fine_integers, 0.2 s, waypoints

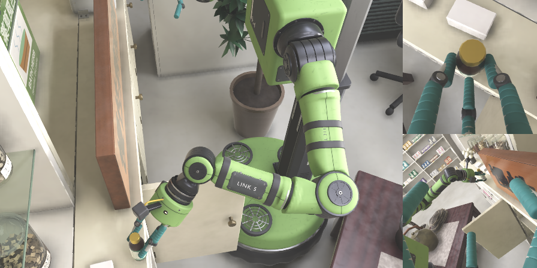R 370 -50 1143, 31 95 -7, 95 -32 -2, 102. L 496 480 896, 63 34 -70, 72 -59 36, 38. Camera 424 866 1763, -10 -61 -79, -99 17 0
36959,-5040,114350,-15080,-10652,-13851,10195,49592,48008,89638,25146,14163,12154,3828

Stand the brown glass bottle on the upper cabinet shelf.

36917,-5061,114382,-15075,-10650,-13854,10200,48292,47252,91695,25156,14161,12152,2856
